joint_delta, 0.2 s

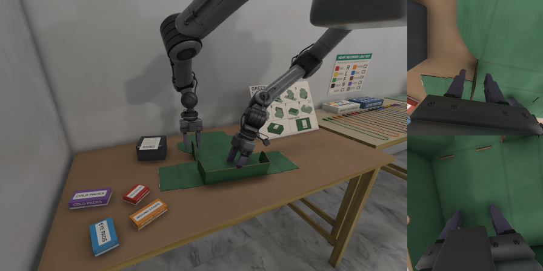R joints 38 4 -101 75 -29 -41 67, 284 140 19, 15 34 -93, 91 -42 0, 66. L joints 57 22 -94 55 -68 -14 -82, 469 217 53, -14 6 -99, -41 -91 0, 44. Torso joints 618. Base. Camera -184 661 461, 72 -56 -41, -62 -78 -1

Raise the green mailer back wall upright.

R495498492483506509494500 L500502501505499499503494 T499
